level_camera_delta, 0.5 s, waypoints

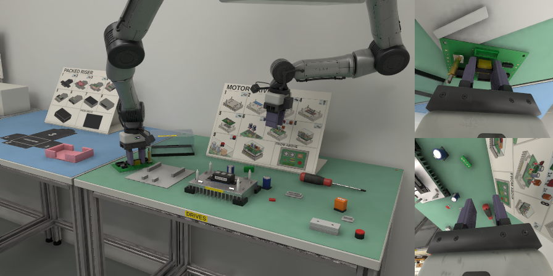R 228 321 1307, -8 100 5, 57 0 82, 35. L -247 474 1349, 3 100 -2, -86 1 -50, 31. Base. Camera 1349, 0 28 96, 100 -1 0

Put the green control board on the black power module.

R500500500500500500500 L505431497500501500491
